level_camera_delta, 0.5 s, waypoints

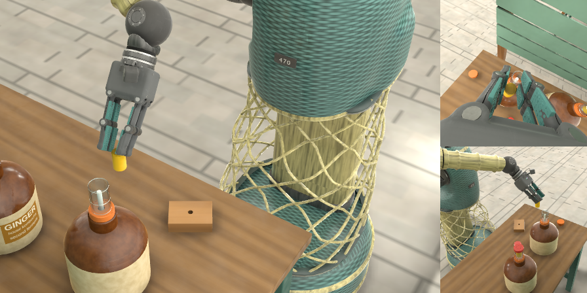R -175 861 952, -24 71 -66, -94 0 35, 24. Camera 1970, 1 67 74, 100 -2 0

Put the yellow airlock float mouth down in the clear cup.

R484493492499501500495
